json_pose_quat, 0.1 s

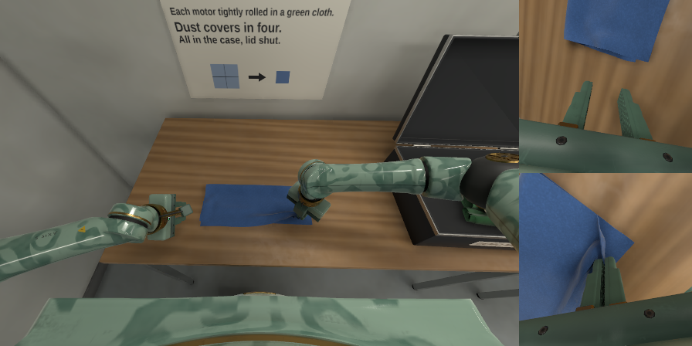R 375 -135 38, 0 0 -100, -69 -73 0, 2. L 370 239 73, 51 -11 -85, -86 0 -52, 33. Base. Head 0 54. Camera 119 0 627, 58 0 -81, 0 -100 0
{"right": {"position": [0.375, -0.135, 0.038], "rotation": [0.001, 0.929, -0.369, 0.000], "gripper": 0.002}, "left": {"position": [0.370, 0.239, 0.073], "rotation": [0.153, -0.671, 0.690, -0.227], "gripper": 0.033}, "base": [0.000, 0.000, 0.000], "head": [0.002, 0.949]}

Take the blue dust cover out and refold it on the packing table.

{"right": {"position": [0.375, -0.136, 0.038], "rotation": [-0.018, 0.935, -0.353, 0.002]}}
